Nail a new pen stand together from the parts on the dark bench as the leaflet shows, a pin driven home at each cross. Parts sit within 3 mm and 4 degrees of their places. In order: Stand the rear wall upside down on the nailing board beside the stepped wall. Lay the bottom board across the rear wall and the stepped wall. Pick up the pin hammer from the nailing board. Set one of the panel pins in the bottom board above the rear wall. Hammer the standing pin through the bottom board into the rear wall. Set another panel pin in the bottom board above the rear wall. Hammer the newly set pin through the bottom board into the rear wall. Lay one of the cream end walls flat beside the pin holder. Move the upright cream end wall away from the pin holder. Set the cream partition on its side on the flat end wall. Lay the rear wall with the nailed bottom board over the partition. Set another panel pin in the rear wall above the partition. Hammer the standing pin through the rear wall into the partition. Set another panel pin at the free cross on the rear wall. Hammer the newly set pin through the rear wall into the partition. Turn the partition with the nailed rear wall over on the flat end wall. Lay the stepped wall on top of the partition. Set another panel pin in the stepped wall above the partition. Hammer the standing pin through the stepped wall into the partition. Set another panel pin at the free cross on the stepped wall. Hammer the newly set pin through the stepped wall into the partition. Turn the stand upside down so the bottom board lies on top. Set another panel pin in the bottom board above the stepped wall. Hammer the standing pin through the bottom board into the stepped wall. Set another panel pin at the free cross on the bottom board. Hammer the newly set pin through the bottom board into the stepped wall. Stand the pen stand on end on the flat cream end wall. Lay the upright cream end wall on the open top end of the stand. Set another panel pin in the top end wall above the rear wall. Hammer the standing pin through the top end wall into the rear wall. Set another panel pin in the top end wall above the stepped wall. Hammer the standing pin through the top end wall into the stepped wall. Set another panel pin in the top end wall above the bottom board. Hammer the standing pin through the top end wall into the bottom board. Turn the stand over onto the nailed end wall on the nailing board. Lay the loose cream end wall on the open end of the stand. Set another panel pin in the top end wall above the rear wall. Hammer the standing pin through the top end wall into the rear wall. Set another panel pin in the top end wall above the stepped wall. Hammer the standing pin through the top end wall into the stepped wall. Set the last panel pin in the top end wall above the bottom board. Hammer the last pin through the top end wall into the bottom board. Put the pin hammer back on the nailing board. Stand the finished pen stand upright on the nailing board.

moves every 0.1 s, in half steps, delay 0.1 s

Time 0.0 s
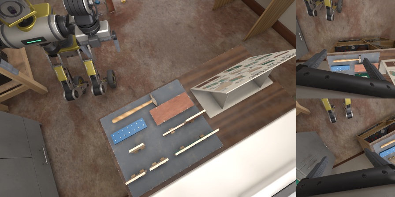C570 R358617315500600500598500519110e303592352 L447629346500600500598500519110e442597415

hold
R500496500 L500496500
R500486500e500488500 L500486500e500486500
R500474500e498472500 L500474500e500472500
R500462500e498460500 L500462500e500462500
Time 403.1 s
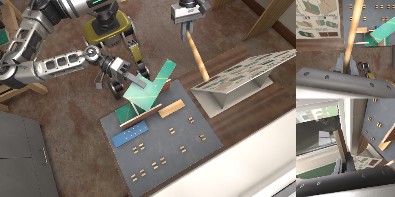C570 R488629306583522448481597512007e374612314 L530627358507595469403500476012e558607431

R455520479491530487500
R454522483492530489500
R452524485490528492500
R453524487490526492500
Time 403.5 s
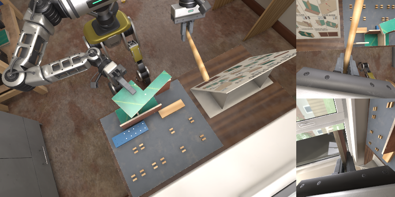C570 R478633301570512430492599509007e372623315 L530627358507595469403500476012e558607431

R455524489493524493500
R458522492493522495500
R460520496493520495500
R465518497495518495500e501514504
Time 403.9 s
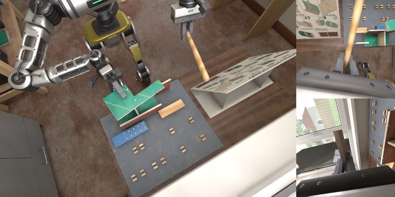C570 R468638299558505418497600503007e370630317 L530627358507595469403500476012e558607431

R471514498495514497500
R477510498496512499500
R481508498498508498500
R488506500500506498500
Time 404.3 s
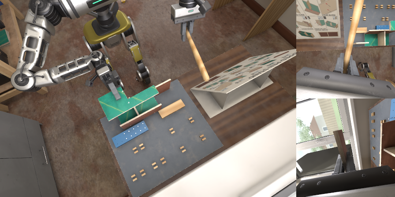C570 R463641299549501413499600500007e370632318 L530627358507595469403500476012e558607431

hold
hold
R500500500498500500500
hold
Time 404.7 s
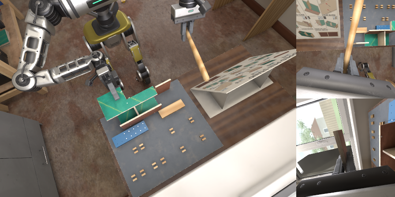C570 R461642299548500412500600500007e370633318 L530627358507595469403500476012e558607431

R500504500
R502522502
R505548505e511518504
R508576509
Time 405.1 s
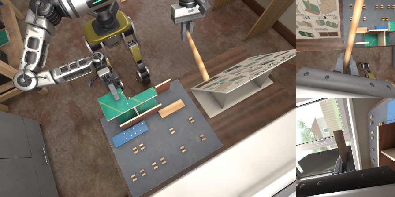C570 R462645299547500412500600500007e370635318 L530627358507595469403500476012e558607431

R511594512
R511600512
R509594513e524542516
R508574509
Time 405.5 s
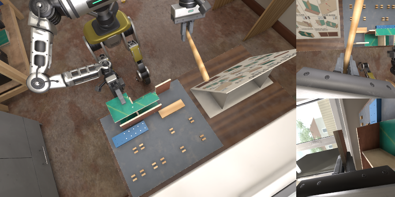C570 R464665301547500412500600499007e374644321 L530627358507595469403500476012e558607431

R505550505
R503526504
hold
hold
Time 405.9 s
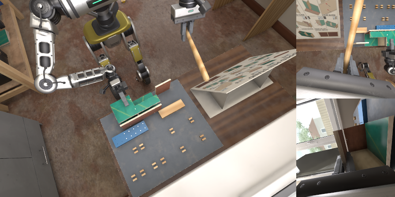C570 R465674303548500412500600500007e377649323 L530627358507595469403500476012e558607431

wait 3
R500498498
hold
hold
R500502500 L498500498
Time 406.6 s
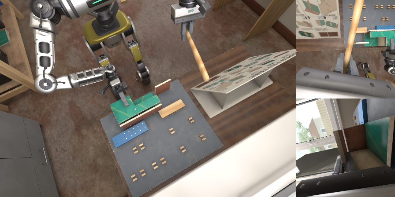C570 R465674302548500412500600500007e377649323 L530627358507595469403500476012e558607431

R502508500500502502500 L487506484500502500500
R502514500501504506500 L474514464500504500500
R501514496 L458522443500504500500
R503508493 L446528427500506500500
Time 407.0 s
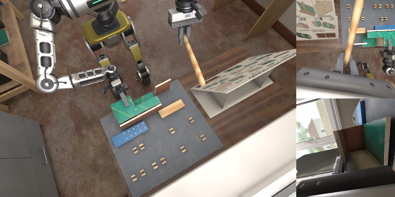C570 R465676302546501411497600500007e378649324 L527629353507595469402500478012e557608427

L439532421500508500500
L439532419498508500500
R500500500 L439532419498508500500
L439532419498508500500
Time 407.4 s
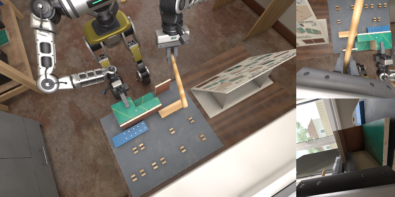C570 R465677301546501411497600500007e378650324 L514636336505595469401500483012e552609410

L438532417498508500500
L438532417498508498500
L438532417498508498500
L438532417498508500500
